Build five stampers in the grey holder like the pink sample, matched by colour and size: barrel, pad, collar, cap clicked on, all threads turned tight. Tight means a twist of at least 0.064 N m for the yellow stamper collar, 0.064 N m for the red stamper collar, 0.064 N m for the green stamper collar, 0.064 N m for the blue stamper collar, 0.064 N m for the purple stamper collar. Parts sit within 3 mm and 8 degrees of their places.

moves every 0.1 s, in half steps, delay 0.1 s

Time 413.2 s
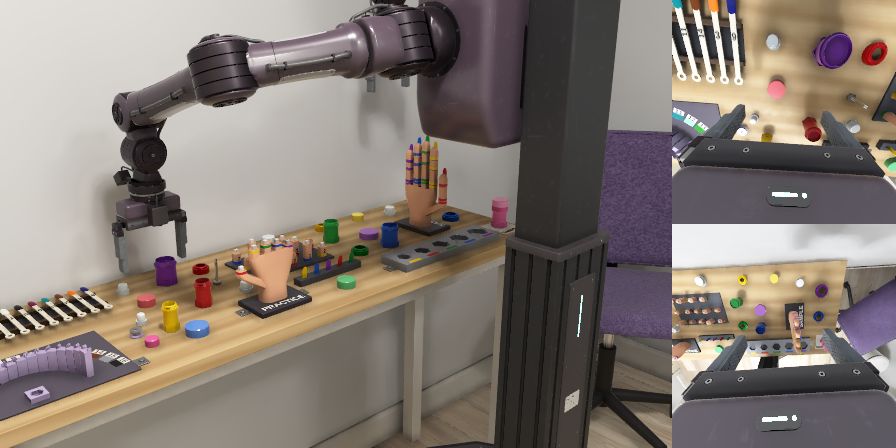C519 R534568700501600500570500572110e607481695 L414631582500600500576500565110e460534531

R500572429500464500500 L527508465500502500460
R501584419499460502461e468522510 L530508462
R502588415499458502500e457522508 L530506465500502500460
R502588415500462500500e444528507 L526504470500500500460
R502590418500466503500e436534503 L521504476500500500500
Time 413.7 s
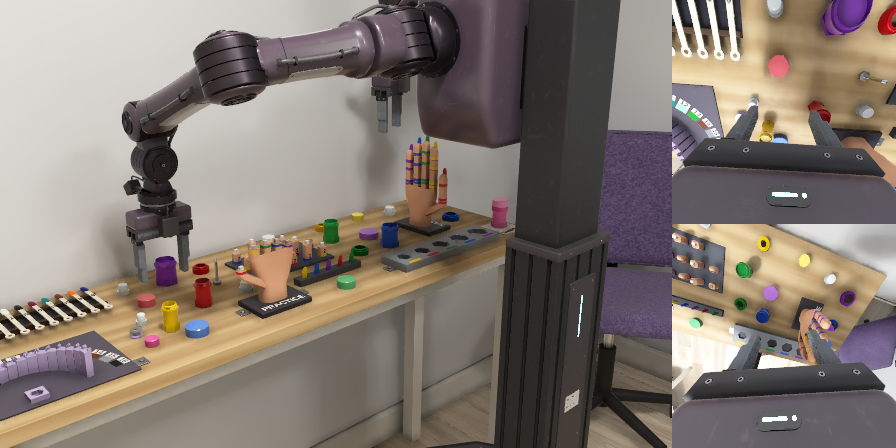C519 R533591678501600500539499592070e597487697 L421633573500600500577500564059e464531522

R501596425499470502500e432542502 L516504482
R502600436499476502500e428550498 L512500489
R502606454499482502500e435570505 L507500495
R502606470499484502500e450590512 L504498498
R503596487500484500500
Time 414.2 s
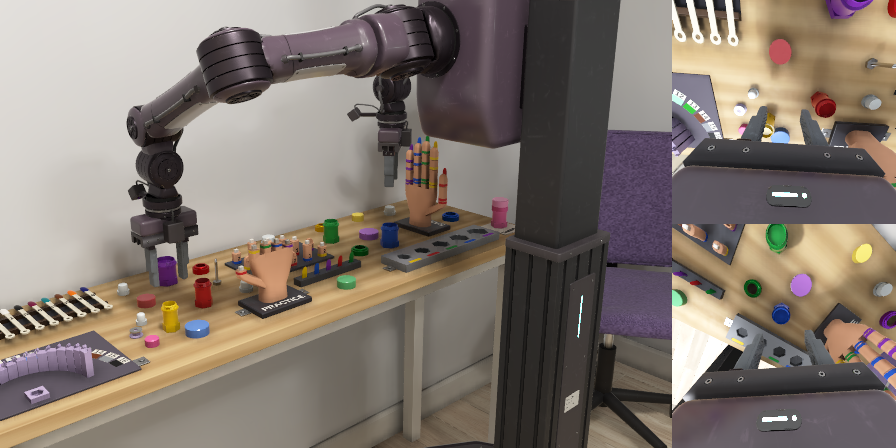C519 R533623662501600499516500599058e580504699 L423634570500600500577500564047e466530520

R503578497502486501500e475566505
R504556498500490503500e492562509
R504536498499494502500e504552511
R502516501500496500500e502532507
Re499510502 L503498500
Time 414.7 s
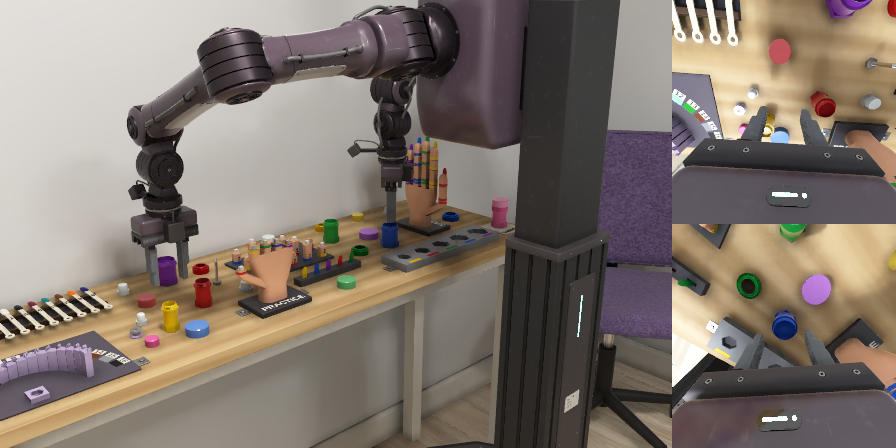C519 R533634662500600500508500600058e578519701 L423634570500600500577500564047e466530520

R503498500
hold
R503500500
R502512501e499518502
R502522501e502536504
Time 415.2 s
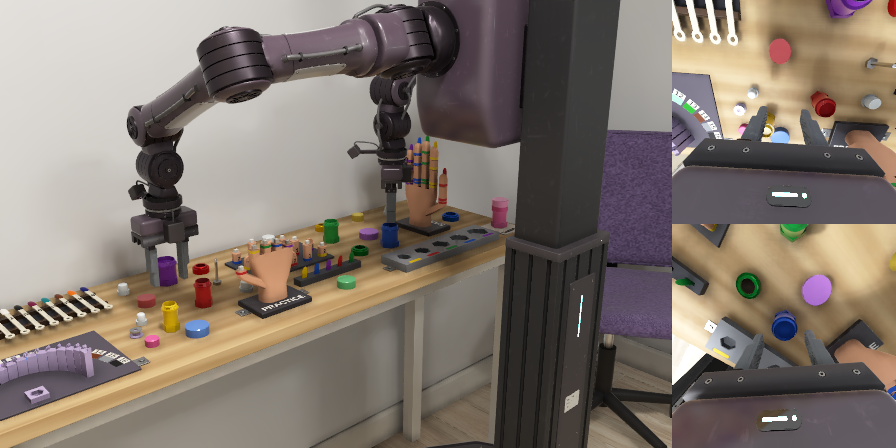C519 R533636662500600500508500600058e578520701 L423634570500600500577500564047e466530520

R502526501e500538503
R500526500e494528498
R501522498e491518498
R503520500e494512498
R503514500
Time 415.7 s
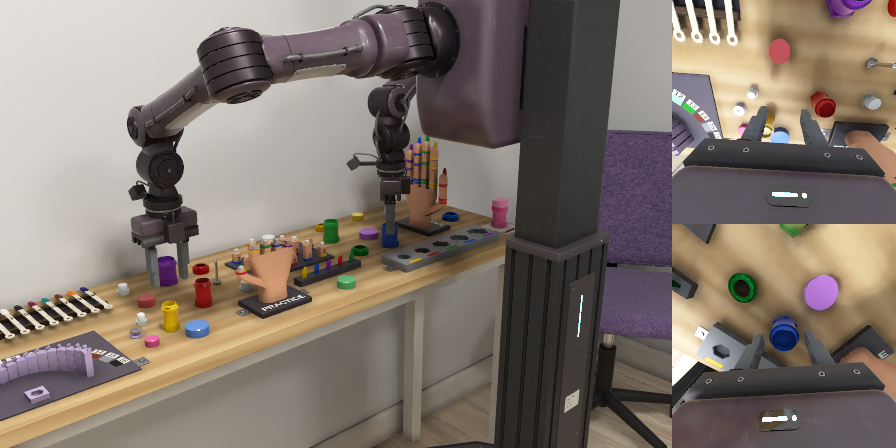C519 R533643663500600500508500600058e577527701 L423634570500600500577500564047e466530520

R503510500500500500479
R503504500
hold
hold
hold
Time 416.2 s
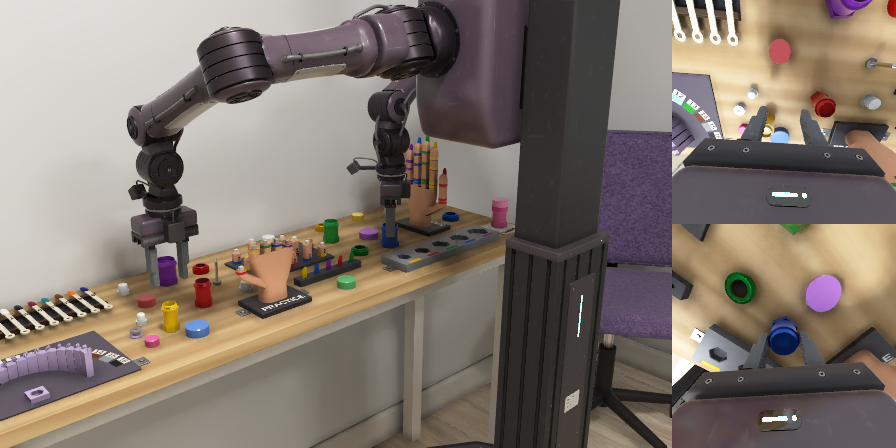C519 R533644662500600500508500600042e577528701 L423634570500600500577500564047e466530520

hold
R503496500
R506478500
R511458496
R537454487
R564458478
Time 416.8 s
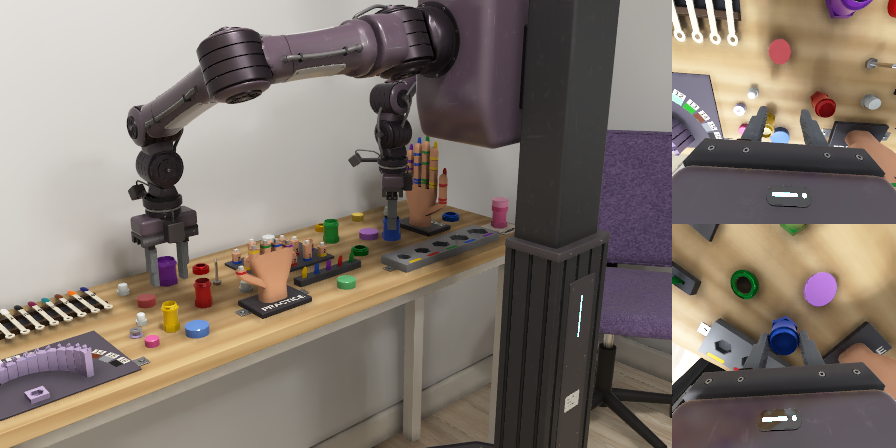C519 R536637661500600500508500600042e580524703 L423634570500600500577500564047e466530520

R589472471e543484518
R605488469500502500500e545496518
R608498479e569522525
R599502495e593544527
R586504516e608540521
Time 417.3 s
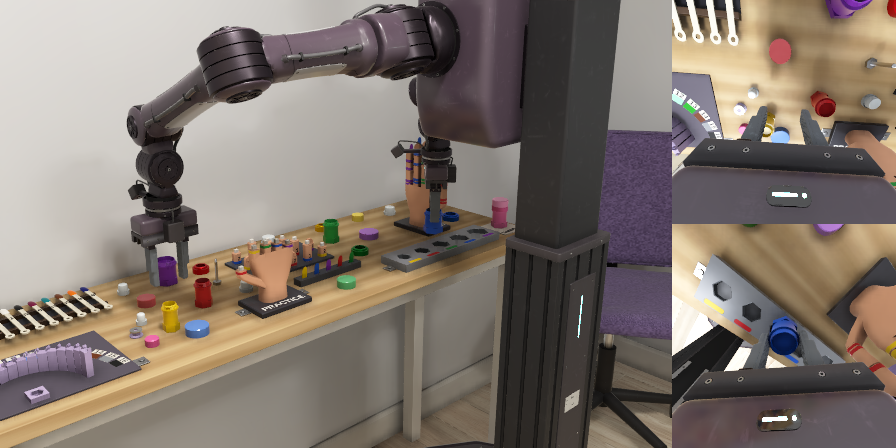C519 R565633656500600500509500600042e599527709 L423634570500600500577500564047e466530520

R569504530500500500500e610526513
R548504530e594524501
R530504523e566522496
R514502512e531510498
R505500504e507502498
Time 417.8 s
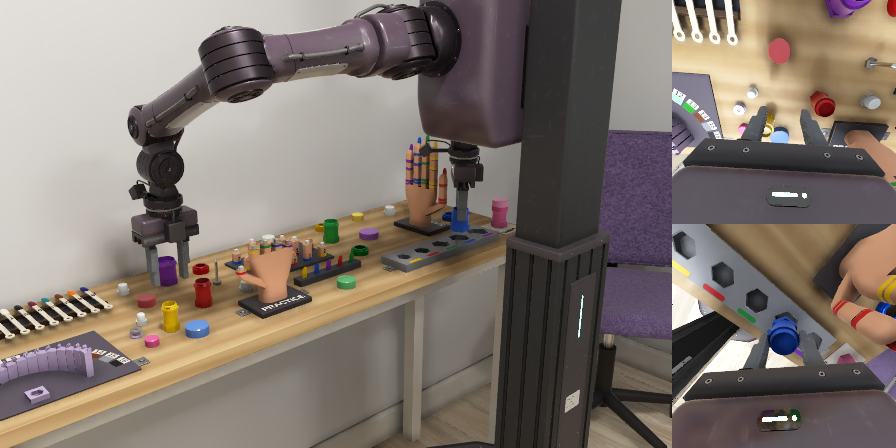C519 R574634662500600500509500600042e621532710 L423634570500600500577500564047e466530520

hold
hold
hold
hold
R503498500
R504498501
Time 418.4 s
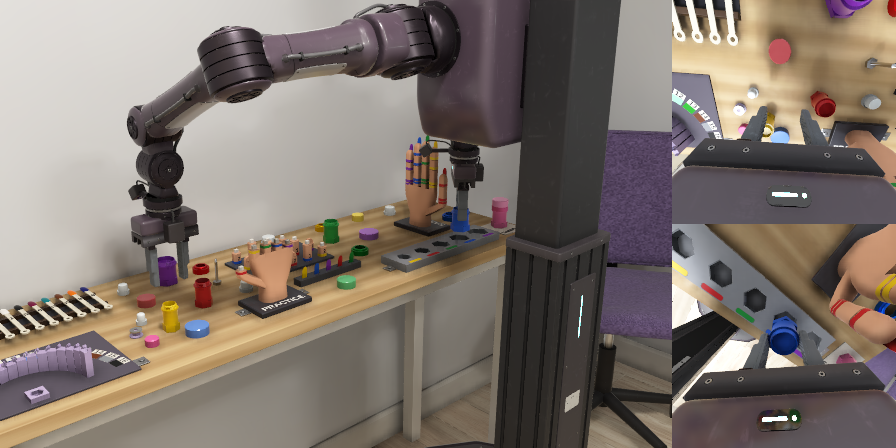C519 R574634662500600500509500600042e621532710 L423634570500600500577500564047e466530520

hold
hold
hold
R501512498 L507498480500528500500
R498524499 L510500458500558500500
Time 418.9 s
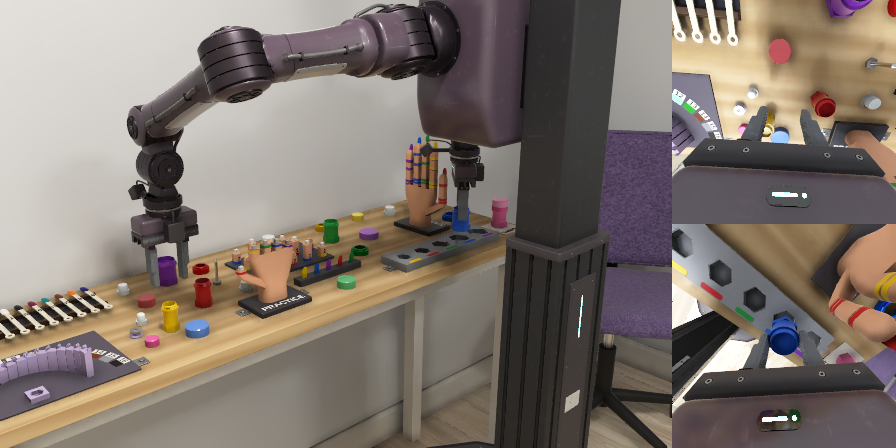C519 R574636662500600500509500600042e621533710 L424634567500600500586500551047e467530519

R500524500 L510500448500576500500
R501518498 L512498449500584500500
R503516500 L511498457500572500500
R503514500 L507498467500548500500
R503514500 L506498481500524500500
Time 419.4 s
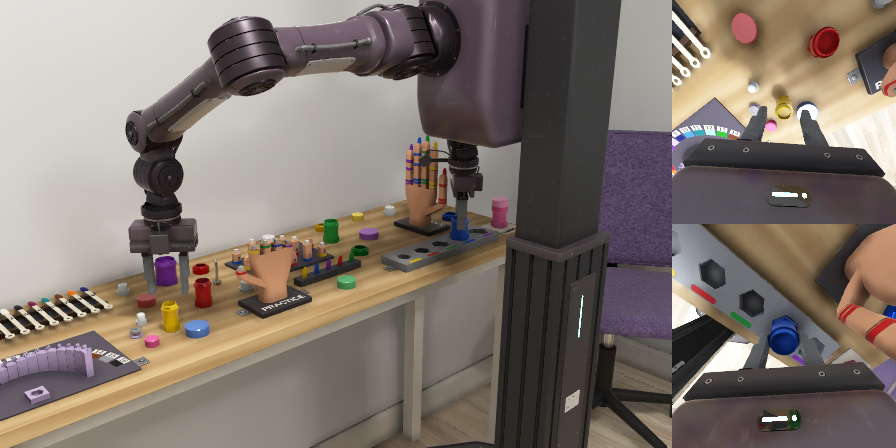C519 R574641662500600500509500600042e620536710 L425634556500600500600500496047e472526513

R503514500
hold
hold
R503502500500500500510
hold
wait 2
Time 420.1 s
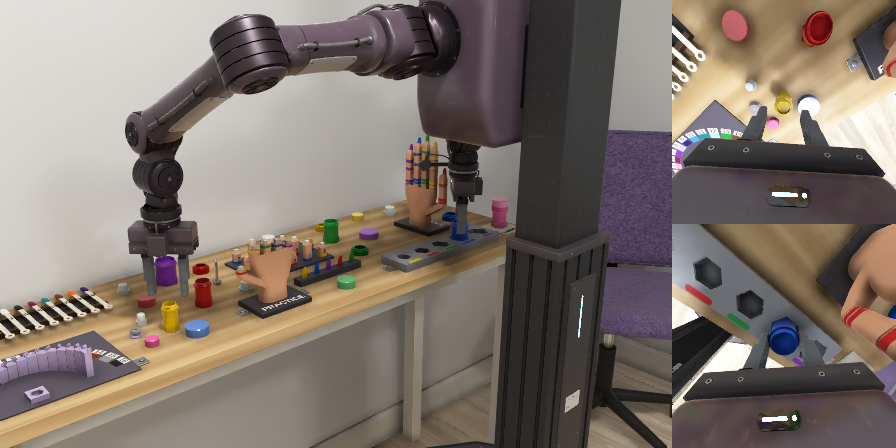C519 R574643662500600500509500600052e620537710 L426634555500600500600500492047e472526512

hold
hold
R501496498 L503500500
R501480498 L503510500
R498466499500498500503 L503522500
R484466491 L501526498
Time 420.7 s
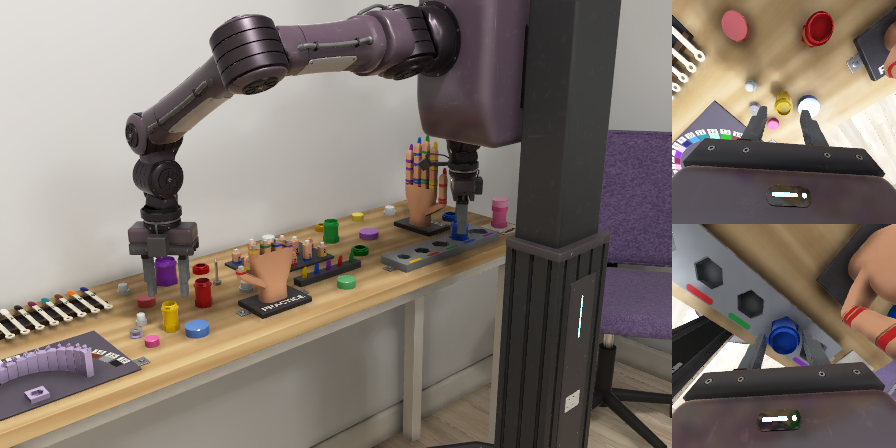C519 R573639662500600500508500600052e620535710 L426637556500600500600500492047e471527513

R463472479500496500500 L501524498
R438482471500492500500e409498498 L502522501
R418492469500488500500e392500491 L500520500
R401498484500486500500e398502484 L503514500
R392498503500484500500e413496481 L503508500
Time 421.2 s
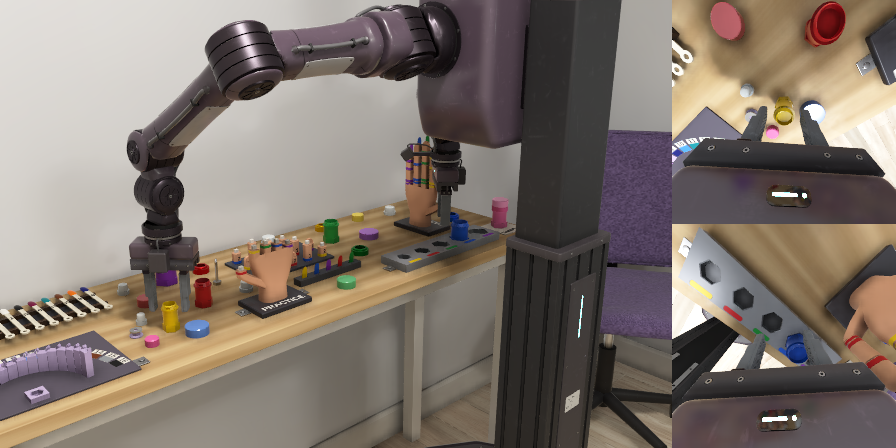C519 R557635656500600500501500600055e597535708 L425643555500600500600500493047e469529515

R391500520500482500500e426494479
R390500530500482503500e436494477
R389498534500482503500e438494474
R391498535500482500500e437496469
R392498534500484500500e432492463 L503498500
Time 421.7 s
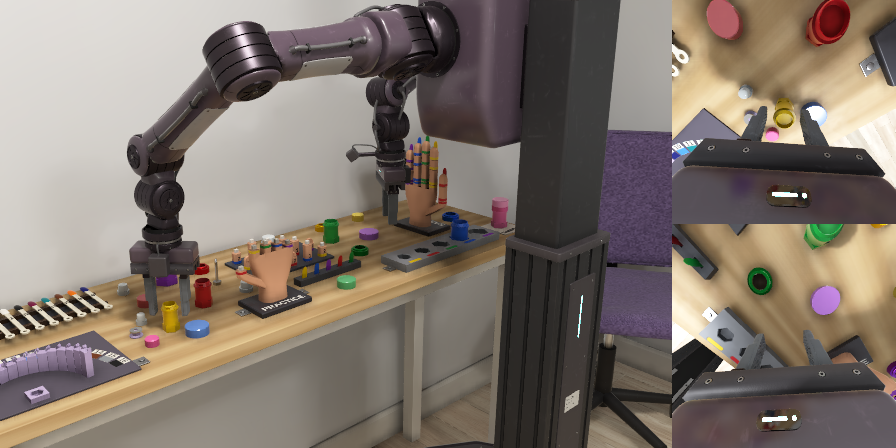C519 R523635664501600500483500598055e578533701 L425644556500600500600500492047e469528516

R398498533502486501500
R413498528500490503500
R431498522500492503500
R453498518
R471498512
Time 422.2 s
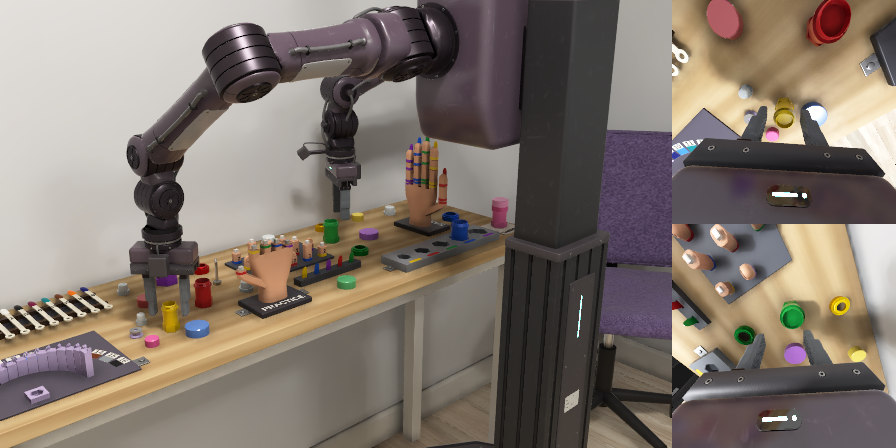C519 R501635670500600500473500596055e564533691 L425644556500600500600500493047e470529515

R488500505
hold
R503498500
R503498500500498500500
hold
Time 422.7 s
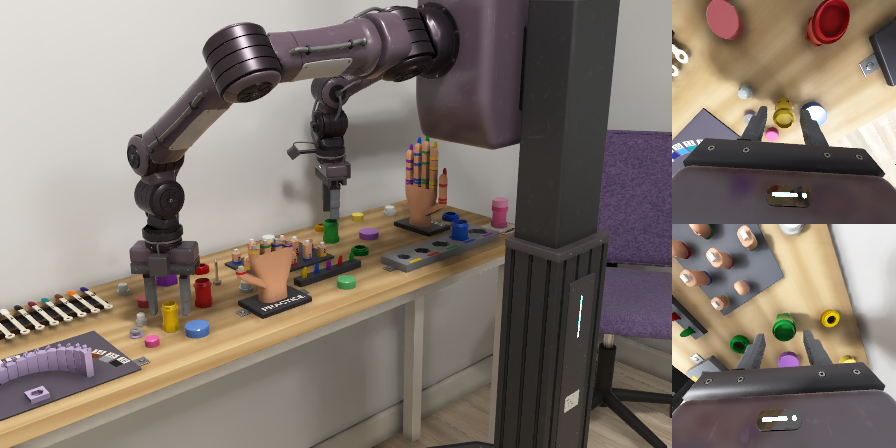C519 R498635671500600500473500596055e563533690 L425644556500600500600500493047e469529515

hold
L503498500500500500479
hold
L503498500
hold
hold
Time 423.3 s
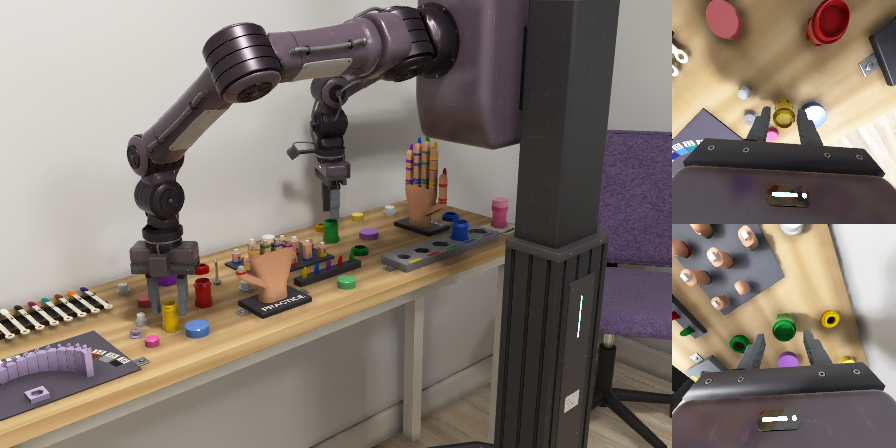C519 R498635671500600500473500596055e563533690 L425644556500600500600500493030e469529515

hold
R503500500 L503494500500502500496
R503510500 L503474500
R503522500 L506452505
R503526500 L514438520500502500500
R504522501 L521432539500504500500
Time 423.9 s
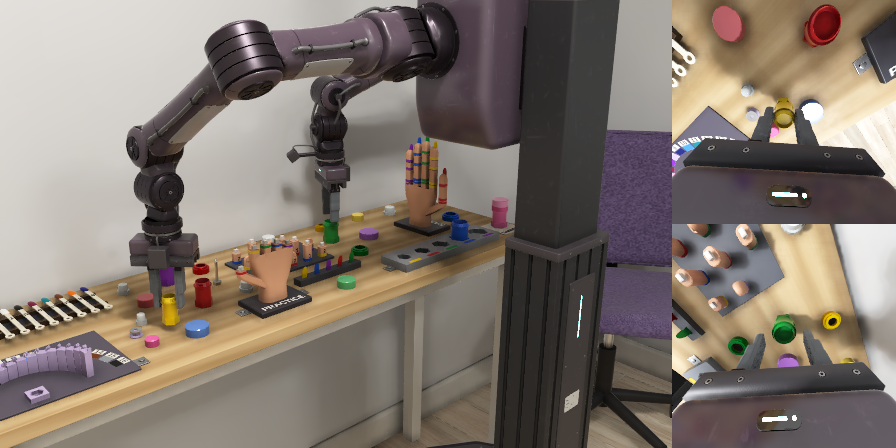C519 R498639671500600500473500596055e562536689 L427635558500600500600500491030e472527513

R506520500 L533442563500506500500
R503518500 L545456586500506500500
R500514500 L553470601500508500500
R502508501 L558480608500508500500
R503502500 L561484610500510500500e456524560
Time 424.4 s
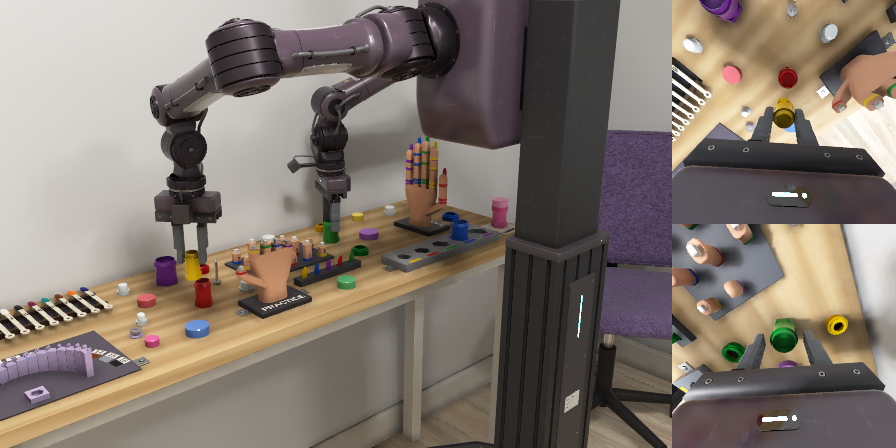C519 R498643671500600500473500596055e561539688 L437625578500600500599500485030e467529518

L561482610500510500500e456522573
L564482607500510500500e459522578
L570484600501512498500e464522585
L578486590501512498500e469510582
L583486582500510500500e471492589
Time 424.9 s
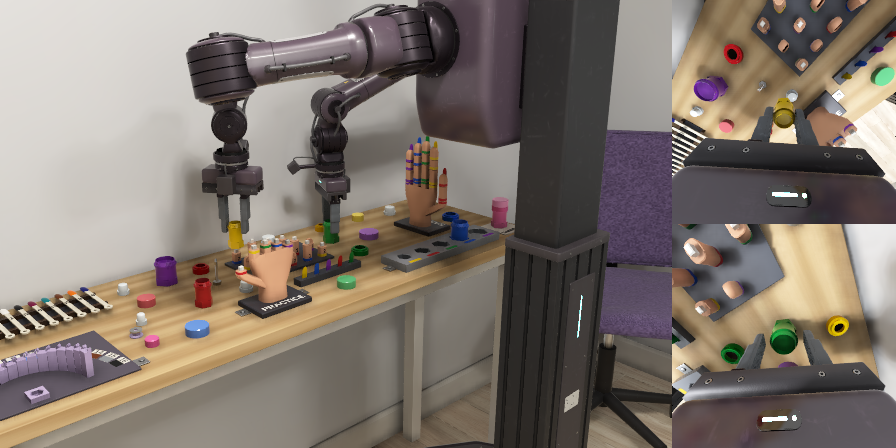C519 R498644671500600500473500596055e561538688 L454621608500600500597500475030e457534539

L589488571500510500500e477482588
L595490561501510498500e484476589
L607494550501510498500e487460592
Re495504496 L614494539500510500500e496452600
R503498500 L618494528500510500500e505462602
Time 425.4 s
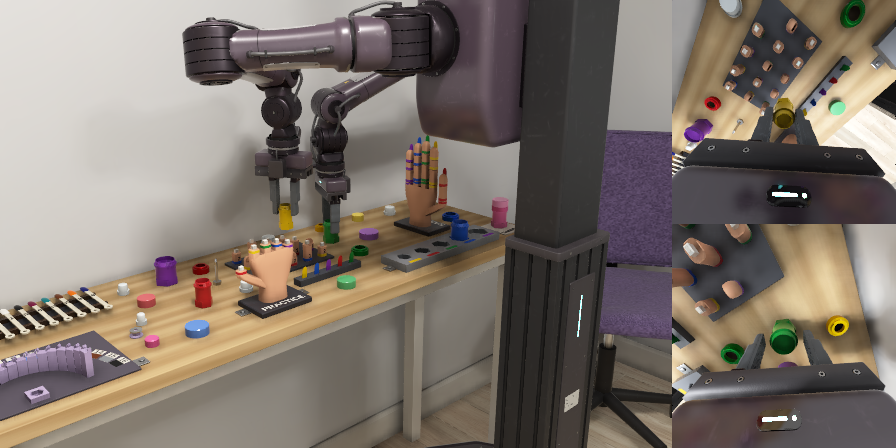C519 R498644671500600500473500596055e561538688 L484618626500600500594500465030e453525565

L623496519500512500500e512482600
L627498514501512498500e524486607
L629498513501510498500e534490614
L626500513500508500500e544502617
L620504511498508499500e560496615
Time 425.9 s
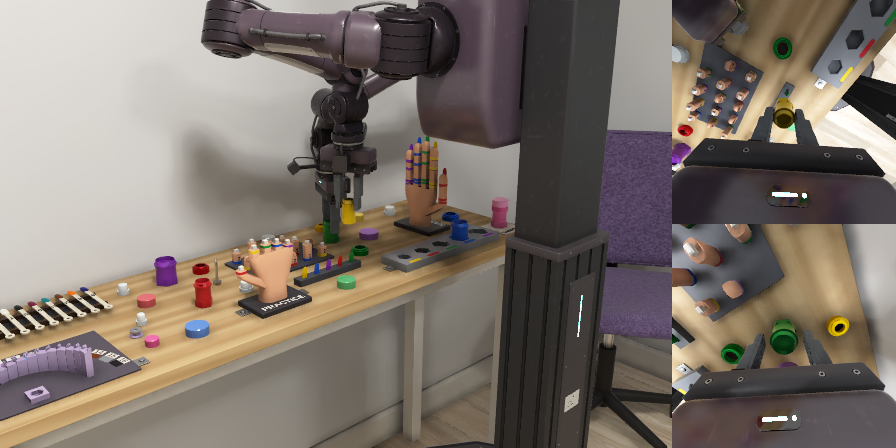C519 R498644671500600500473500596055e561538688 L518618631500600500590501456030e461521595

L603518509500506497500e560500596
L581534507500506500500
L559550505
L537562500501504498500
L518552500
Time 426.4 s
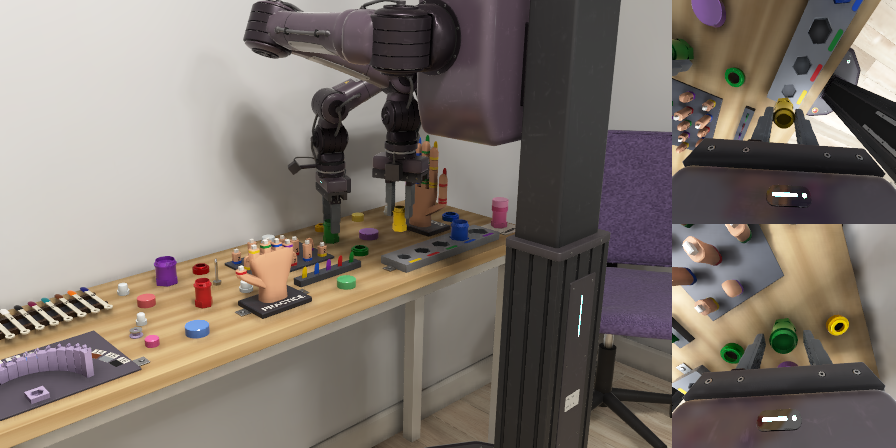C519 R498644672500600500473500596055e561538687 L538629633500600500587500451030e474528615

L506536500500502500500
L501516498
hold
hold
hold
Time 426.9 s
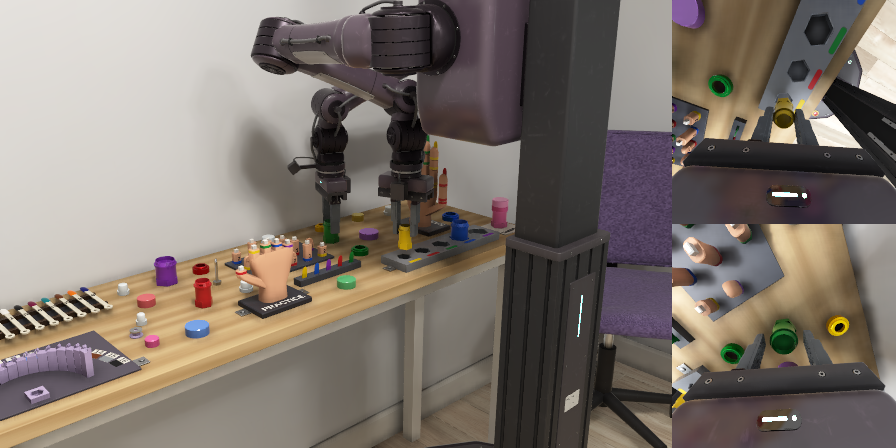C519 R498644672500600500473500596055e561538687 L538634633500600500587500451030e475532616

hold
R501498498 L501500498
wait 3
R501498498 L501510498
L500522497
L500522497
L500516500
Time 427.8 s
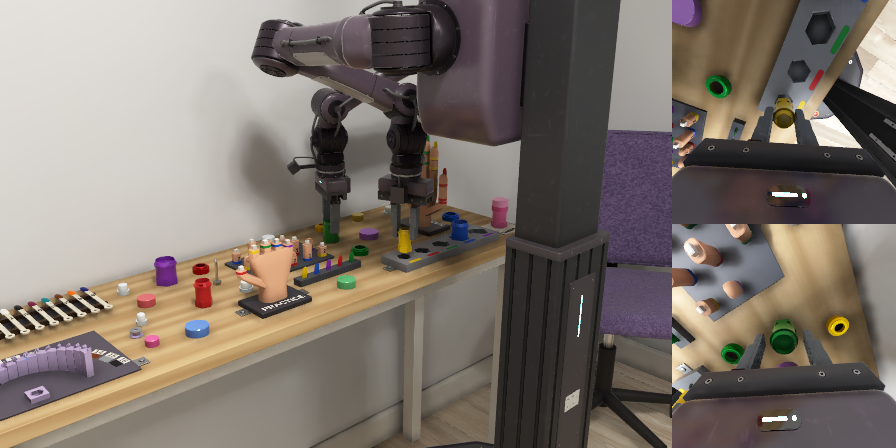C519 R498644671500600500473500596055e561538687 L538638632500600500587500451030e475534616

L503514500e505504504
L503514500
L501514498
L501512498
L501506498
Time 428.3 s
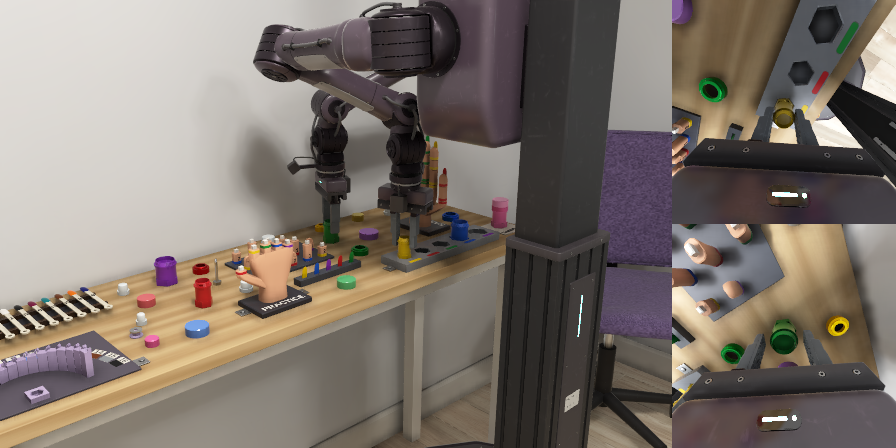C519 R498644671500600500473500596055e561538688 L538642633500600500587500451030e476536616

hold
hold
R503498500500500500479 L501500498502500501510
hold
R501498498
hold
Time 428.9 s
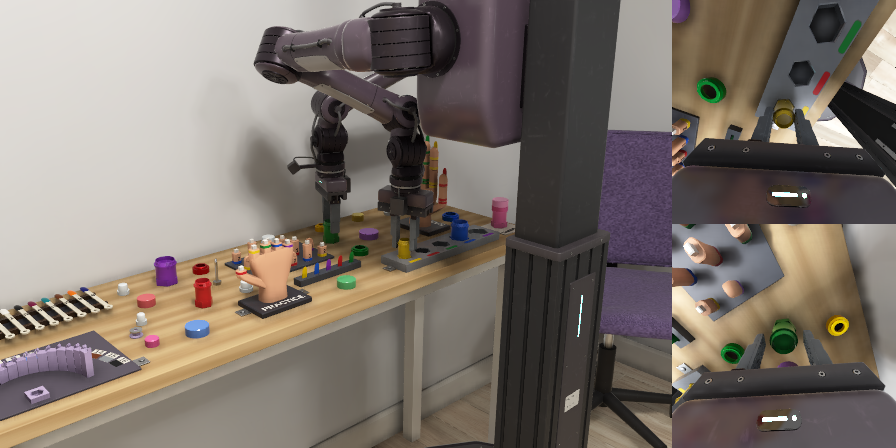C519 R498644672500600500473500596055e561538688 L538642633500600501587500451038e477536616

hold
hold
hold
hold
L501488498
L501472498
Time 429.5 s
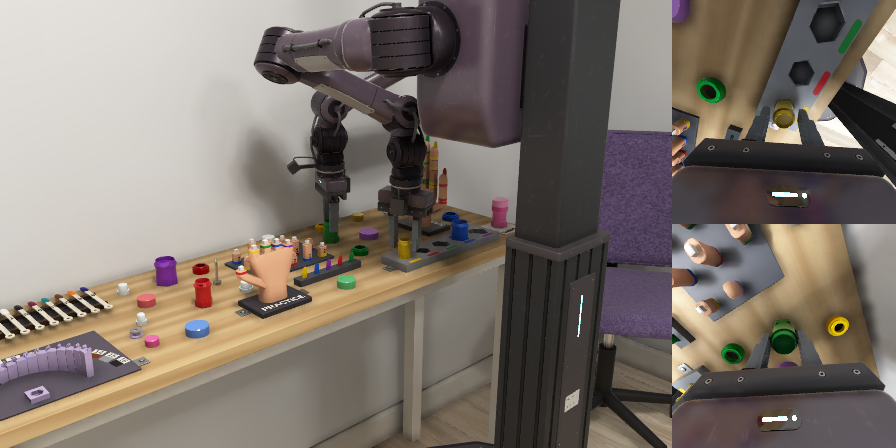C519 R498644671500600500473500596038e561538688 L538642632500600501587500451040e476536616

R504486498 L491466495500498500497
R508466497500502500500 L472470487499494502497
R526454491500504500500 L446478477500490500500
R555454482500504500500 L421488466500486500500e436470427
R586468474500506500500e555478547 L403492459500480500500e433470403
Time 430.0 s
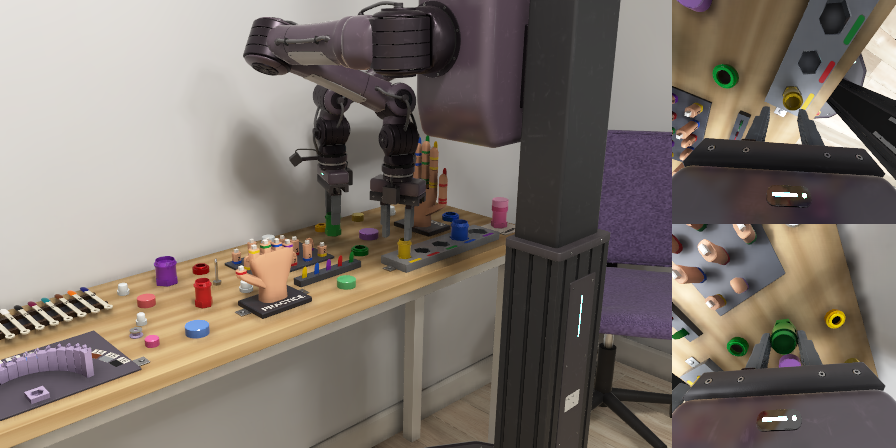C519 R502636670500600500474500597038e567534693 L529635629500600501590500456037e467529606

R611484466500508500500e563486546 L394494454500476500500e436472384
R623496461500508500500 L393496453500472500500e443484372
R625500459498508499500 L394498454499472502500e455504362
R625502459498508499500 L392498454499470502500e472516355
R623502461498508499500 L387498453499470502500e488512361
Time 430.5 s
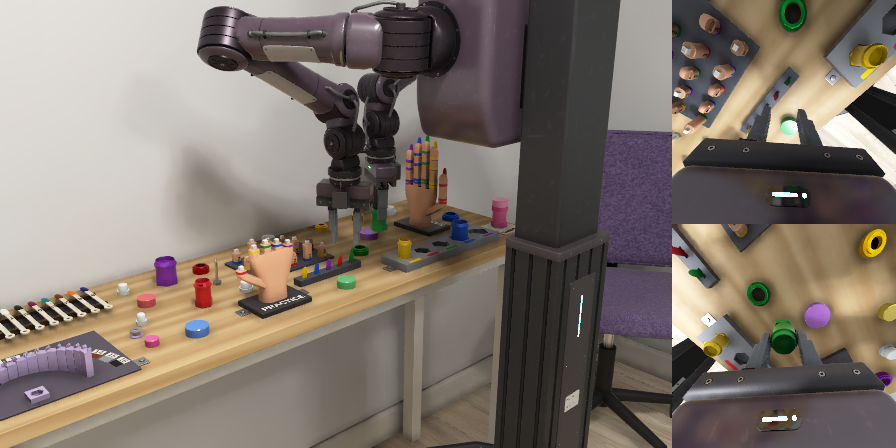C519 R533633661499600500482500598038e585532705 L499634617500600500598500479037e453527569

R614502466500508497500 L390496453500470500500e500500377
R594500470500506500500 L392496454500470500500
R575502477500504500500 L395500457499472502500e517506412
R550500485 L397504457499476502500
R529500491 L409514462499482502500
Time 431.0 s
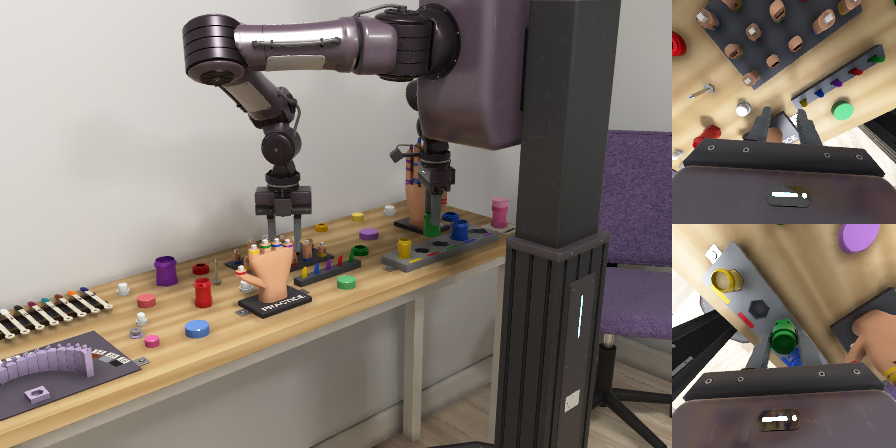C519 R559634653499600500488500599038e597535708 L469634604500600500600500506037e456528540

R514500496 L430526471499486502500
L456532484502490501500
R502500501 L481530492502494501500
L495520496
hold
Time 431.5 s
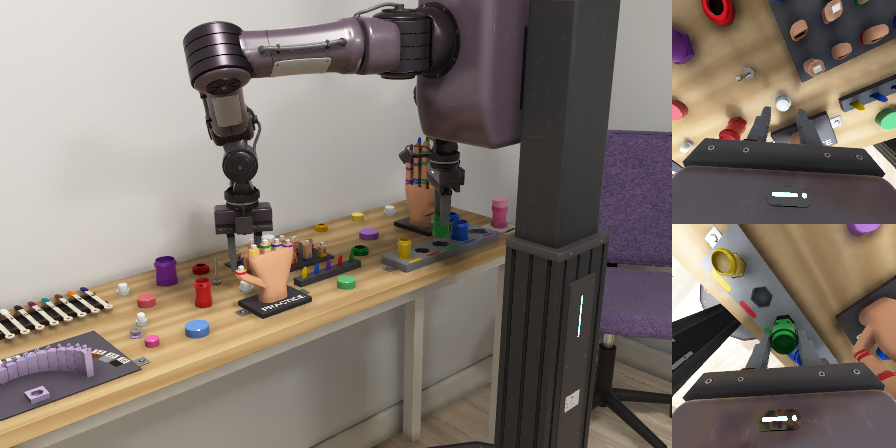C519 R561634652500600500488500599038e598535708 L455641599500600500599500516037e457530537

L503500500
hold
hold
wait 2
L504496501
hold
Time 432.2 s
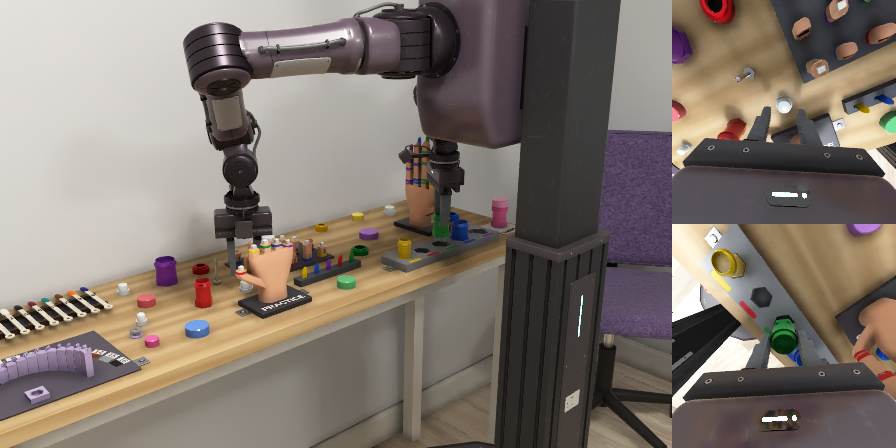C519 R561634652500600500487500599038e598535708 L455642599500600500599500516037e457530537

hold
hold
R503510500 L502512501
R506522500 L500524500
R506522500 L500528500
R503516500 L503524500
